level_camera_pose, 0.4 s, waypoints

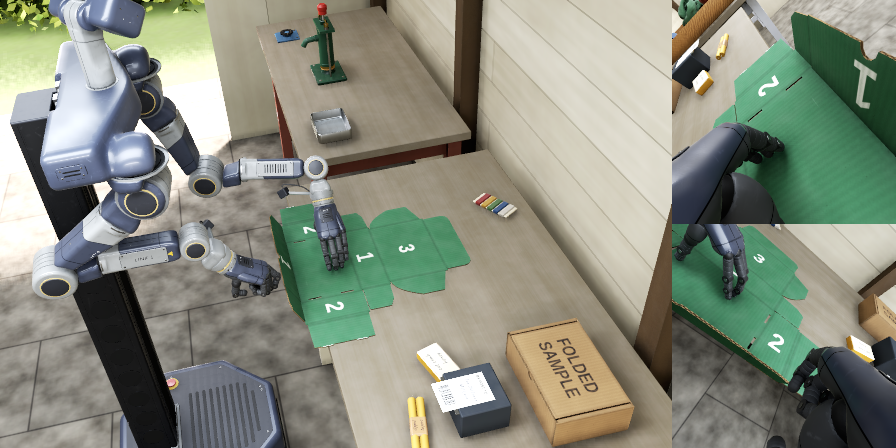R -287 1204 1257, 0 100 1, 98 0 20, 29, tips 16 17 107, 16 78 109, 6 44 75, -10 40 66, -21 39 60. L -128 1298 1503, 2 100 -1, -21 1 98, 96, tips 15 12 123, 21 -104 125, 4 -107 125, -13 -107 122, -28 -104 102. Base. Camera 1314, -5 62 78, 100 8 0
R428801564500600501598500520029t500500500i500500500m500500500r500500500l500500500 L468825626502600499479501598096t500500500i500500500m500500500r500500500l500500500 B500500500

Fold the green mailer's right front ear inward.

R428801564499600501598500520096t499472516i504525516m498556550r496558557l493550548 L467827626499600503479497598096i500499500m502507503
